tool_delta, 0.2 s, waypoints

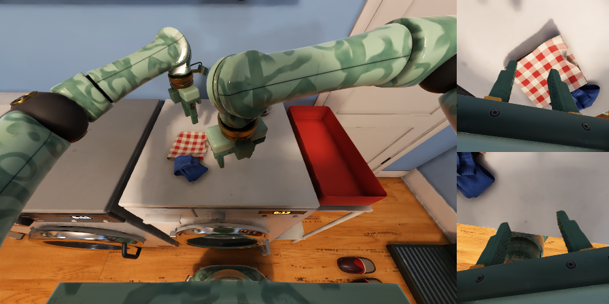R 16 314 229, 0 99 15, 92 -5 38, 64. L -133 350 438, 1 100 -1, 60 -2 -80, 43. Base. Head 0 52. Camera 1298, 0 78 62, 100 0 0

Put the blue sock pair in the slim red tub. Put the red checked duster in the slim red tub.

R520468510500500507500 L497499507500500516500 B500500500 E501500
